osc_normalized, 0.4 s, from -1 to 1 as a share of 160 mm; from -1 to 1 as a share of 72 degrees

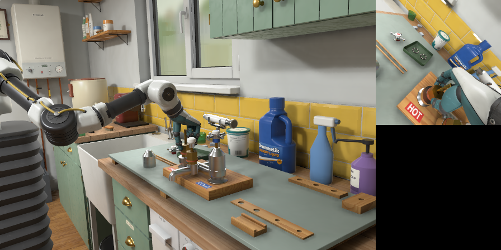R 507 -533 147, -1 0 -100, 100 9 -1, 29, tips 14 25 124, 24 68 125, 6 69 125, -9 40 62, -21 39 56. Base. Camera -172 -1388 416, 62 76 -18, 77 -64 -4

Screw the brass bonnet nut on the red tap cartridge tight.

[-0.005, 0.003, 0.000, -0.002, 0.001, -0.581, 0.72, 0.005, 0.032, -0.011, 0.000, -0.018, -0.004, -0.001, -0.018, -0.003, 0.001, -0.001, -0.016, 0.000, 0.003, -0.017, 0.000, 0.000, 0.000]
